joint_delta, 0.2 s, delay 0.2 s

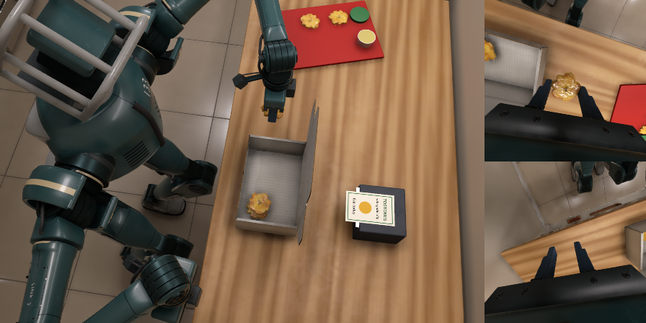R joints 116 76 -85 120 -68 112 -131, 331 -330 170, 1 0 -100, 0 100 0, 35. L joints 125 45 -109 114 -66 87 -105, 390 173 120, 0 1 -100, -17 98 1, 52. Torso joints 287. Base. Camera 478 -412 1098, -11 39 -91, 96 28 0

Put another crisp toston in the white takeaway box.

R500499500500500500501500 L457316529410518449563499 B500500500
